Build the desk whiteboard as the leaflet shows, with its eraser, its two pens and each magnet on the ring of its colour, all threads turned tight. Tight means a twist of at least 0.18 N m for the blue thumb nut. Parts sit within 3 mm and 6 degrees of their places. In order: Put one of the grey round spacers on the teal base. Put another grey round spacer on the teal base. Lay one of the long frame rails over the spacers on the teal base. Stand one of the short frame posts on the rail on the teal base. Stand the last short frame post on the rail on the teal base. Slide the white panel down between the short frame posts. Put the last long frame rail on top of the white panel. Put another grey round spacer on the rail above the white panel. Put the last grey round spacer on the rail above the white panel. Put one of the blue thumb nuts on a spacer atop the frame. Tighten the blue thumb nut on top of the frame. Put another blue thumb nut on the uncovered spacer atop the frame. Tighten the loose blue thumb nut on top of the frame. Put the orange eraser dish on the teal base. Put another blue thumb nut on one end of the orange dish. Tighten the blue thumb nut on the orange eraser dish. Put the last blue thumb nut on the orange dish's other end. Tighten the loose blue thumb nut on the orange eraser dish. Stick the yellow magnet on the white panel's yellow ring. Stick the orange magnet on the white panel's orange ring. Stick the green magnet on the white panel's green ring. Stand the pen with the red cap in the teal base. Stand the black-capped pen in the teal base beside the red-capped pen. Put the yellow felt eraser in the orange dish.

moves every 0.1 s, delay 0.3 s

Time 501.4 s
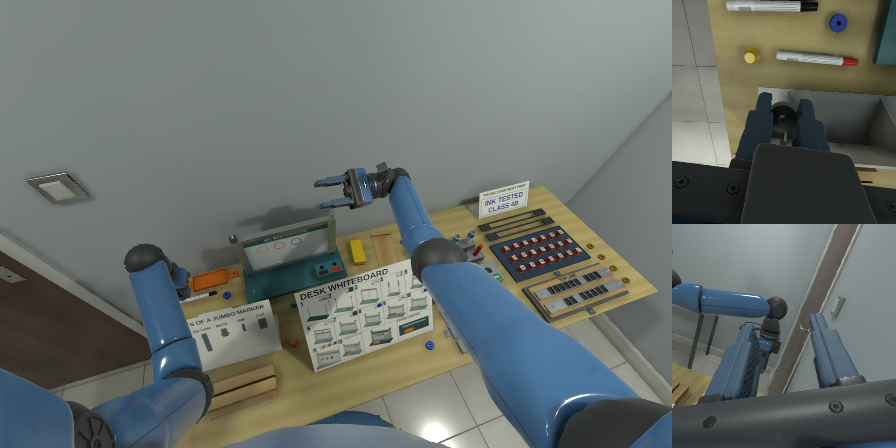C552 R489625373410481461475448582045e547615319 L385700343493599509599506513023e430649270 E500552

B506482500
B508474500
B510467500
B513461500
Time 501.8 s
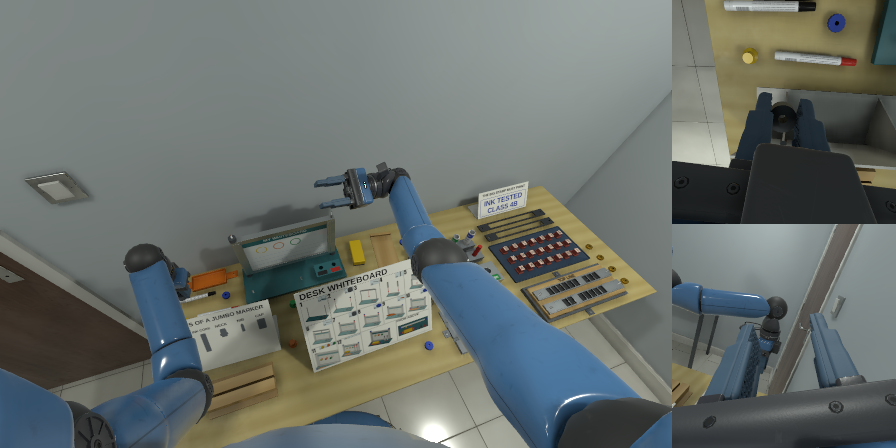C552 R489625373410482461475448582045e549615319 L386700343493599509599506513023e431650270 E500552

B515455500
B516450501
B517446501
B518442500
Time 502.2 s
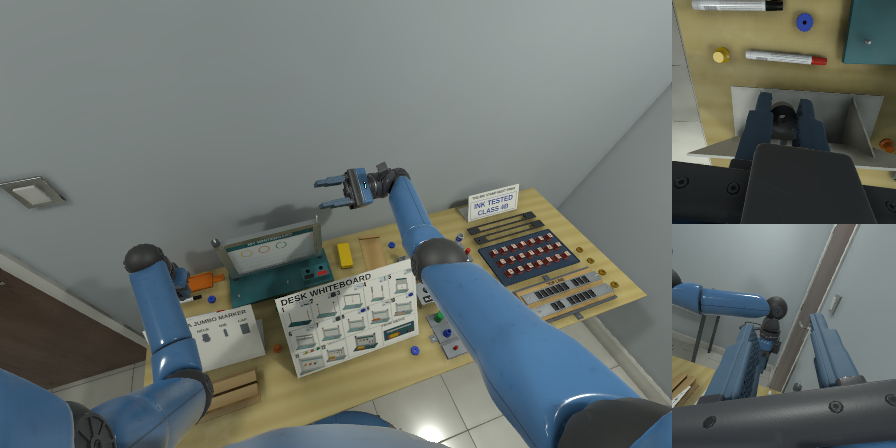C552 R489625373410481461475448582045e548615319 L385700343493599509599506513023e430650270 E500552

B519439500
B520436500
B521434500
B521433500
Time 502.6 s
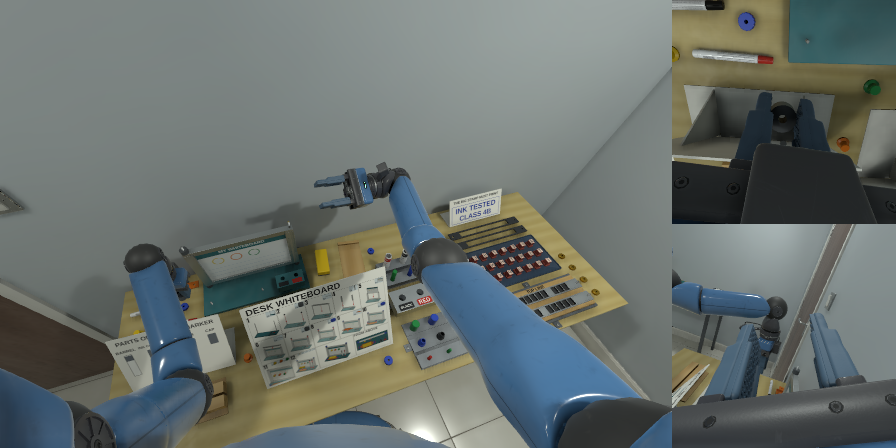C552 R489625373410481461475448582045e548615319 L385700343493599509599506513023e431650270 E500552

B521434501
B521434501
B521436501
B520438500
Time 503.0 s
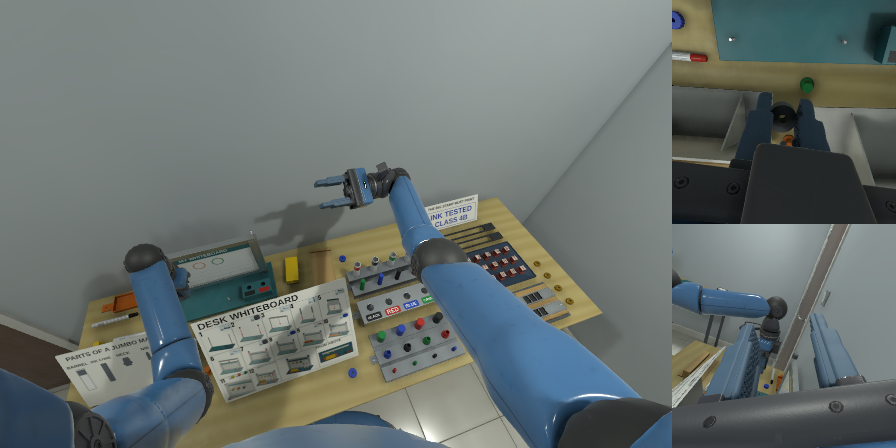C552 R489625373410481461476448582045e547615319 L385700343493599509599506513023e430650269 E500552

B518441500
B517445500
B516450500
B514455500
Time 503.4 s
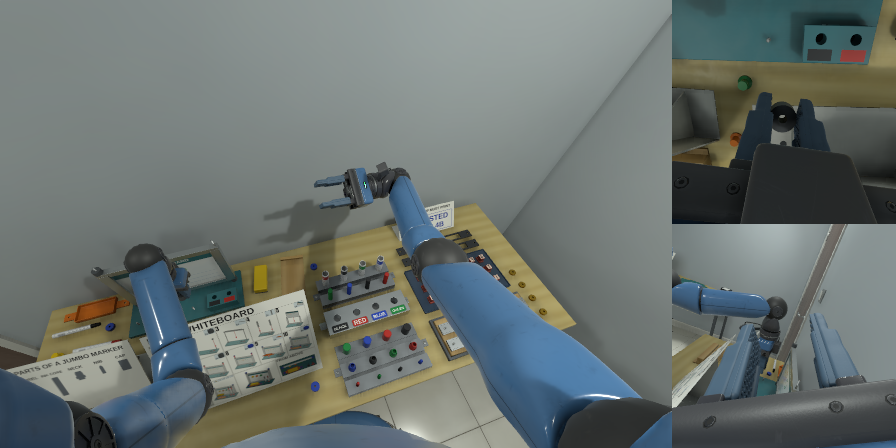C552 R489625373410481461476448582045e547615319 L385700343493599509599506513023e430650269 E500552

B512461500
B510468500
B508474500
B506481501
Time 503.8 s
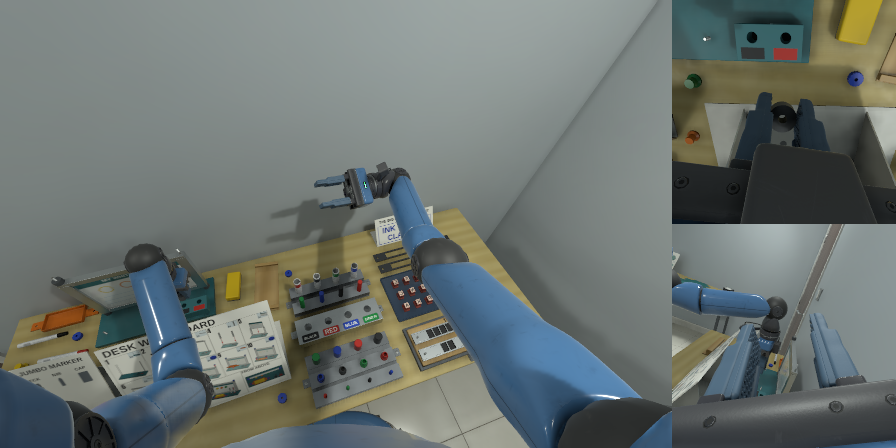C552 R488625373410481461476448582045e546615318 L384699343493599509599506513023e429649269 E500552

B504488501
hold
hold
hold
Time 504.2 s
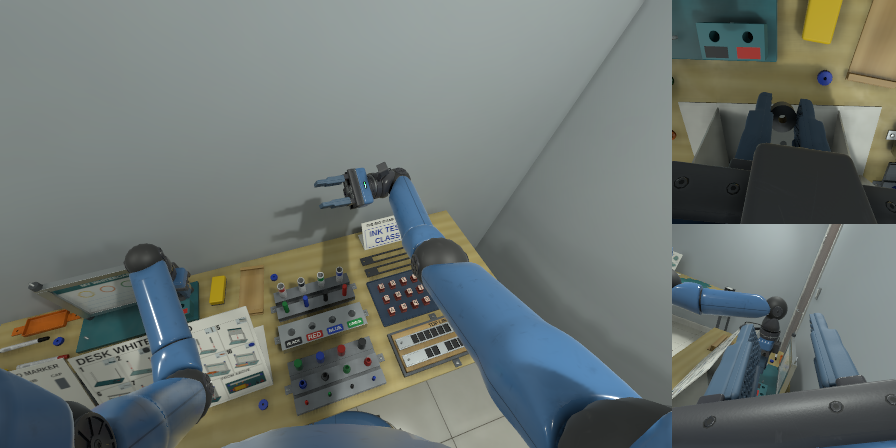C552 R488625373410481461476448582045e546615318 L385699343493599509599506513023e429649269 E500552

hold
hold
hold
L498492505500496500500
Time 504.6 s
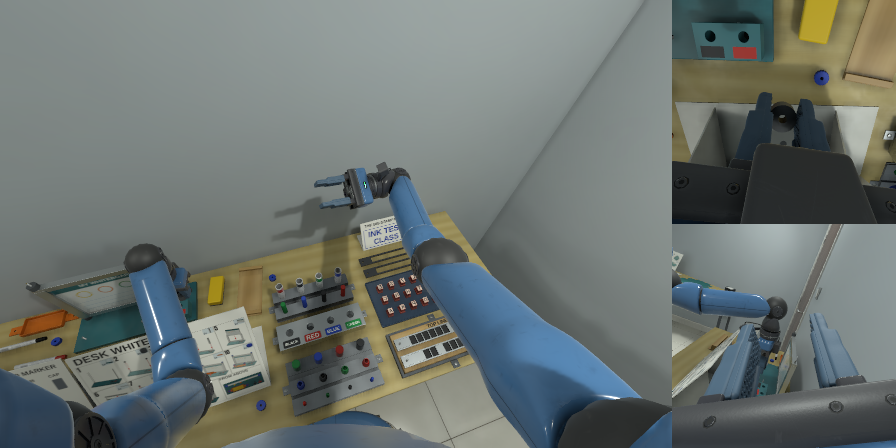C552 R489625373410481461475448582045e548615319 L385700343493599509599506513023e430650269 E500552

L494485510501491500500
L490479514501487499500
L488476516501484499500
L488473517501483499500
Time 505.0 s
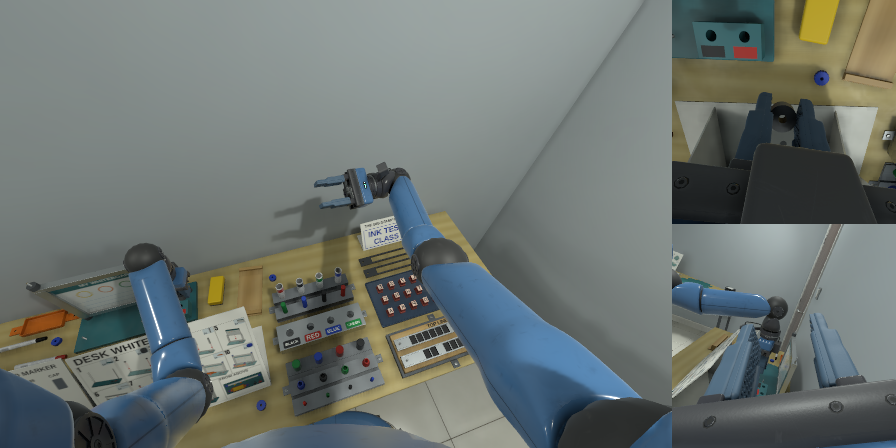C552 R489625373410481461476448582045e547615319 L384698344493599509599506515023e429649270 E500552

L489472517502484499500
L490472516502484499500
L492474513501485499500
L493477510501487499500
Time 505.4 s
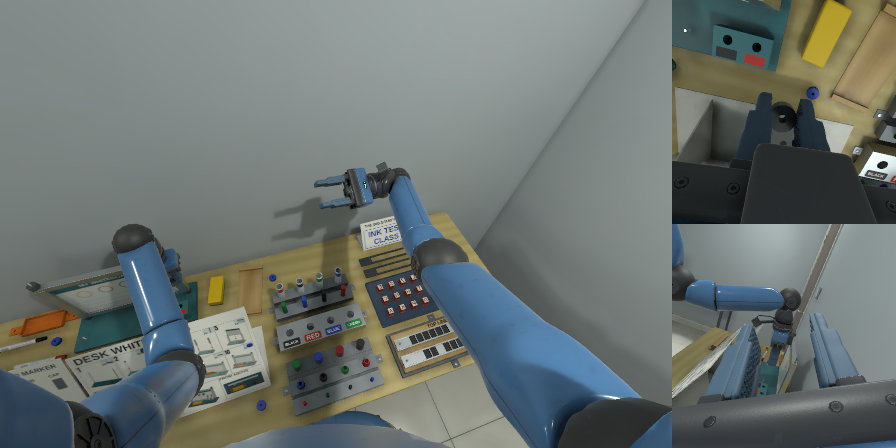C552 R489625373410481461475448582045e548615319 L380688351492599509593504537023e425645278 E500552

L493480509501489499500
L495484507501491499500
L496488505501494500500
L498493502501497500500
